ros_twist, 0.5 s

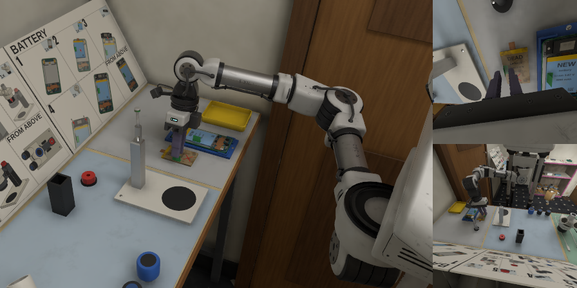R 734 -159 896, -4 21 -98, 19 -96 -21, 17. Base. Camera 281 561 1577, 34 -72 -61, -86 -50 10

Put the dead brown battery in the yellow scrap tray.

twist: {linear: {x: -0.001, y: 0.004, z: -0.021}, angular: {x: 0.00, y: 0.01, z: 0.00}}
gripper: {position: 0.000}
cmd_vel: {linear: {x: 0.000, y: 0.000}, angular: {z: 0.000}}
